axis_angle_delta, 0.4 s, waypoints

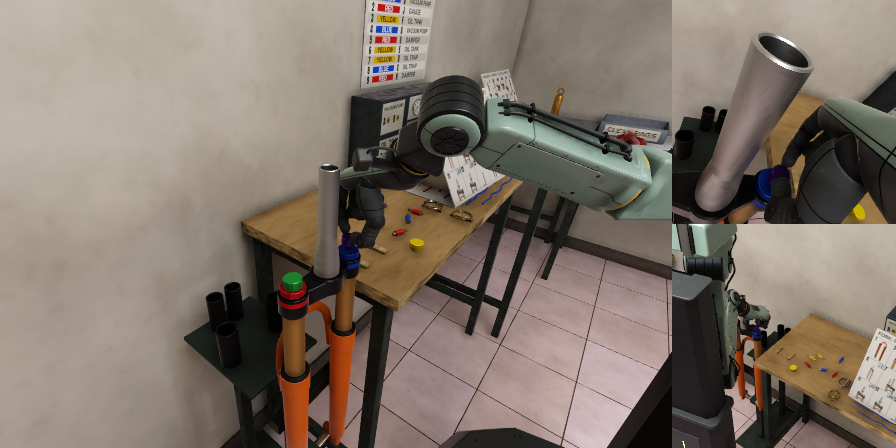R 484 70 317, 11 8 -99, 75 -66 3, 8, tips 23 37 129, 24 73 131, 8 54 76, -14 52 67. Base. Camera 300 551 622, 35 -80 -48, -91 -42 3

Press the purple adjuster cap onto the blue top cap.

position: 0.0 0.0 -0.8; rotation: 0.28 0.85 -0.44 0.2; gripper: 0.0; thumb: 0.1 0.8 -0.3; index: 0.2 -0.9 -0.4; middle: 0.0 0.0 0.0; ring: 0.0 0.0 0.0
